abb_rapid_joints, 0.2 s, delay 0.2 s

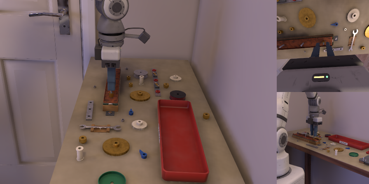R joints -8 19 115 0 46 22, 515 63 66, 0 0 -100, -25 -97 -1, 22. Torso joints 435. Base. Camera 367 -687 444, 26 85 -47, 96 -27 5
MoveAbsJ [-7.8,19.3,115.0,0.3,45.6,21.9], vmax, fine, tool0;
g_MoveTo 21.8;
Set_torso [434.7];
Set_base [0.0,0.0,0.0];

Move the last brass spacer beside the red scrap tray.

MoveAbsJ [-7.6,21.4,116.4,0.0,42.2,21.8], vmax, fine, tool0;
